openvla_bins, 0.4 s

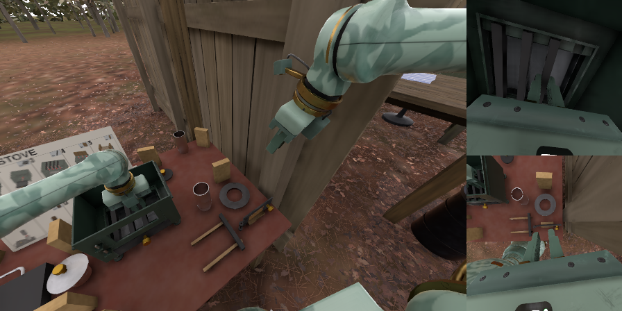R 98 -24 359, -24 52 82, 70 -49 52, 18. L -315 180 532, 1 74 67, 81 -40 43, 14. Base. Head -17 43. Camera 598, 0 -73 -68

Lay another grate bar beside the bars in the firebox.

128 119 120 128 128 128 41 128 126 127 127 129 127 66 128 128 128 128 128
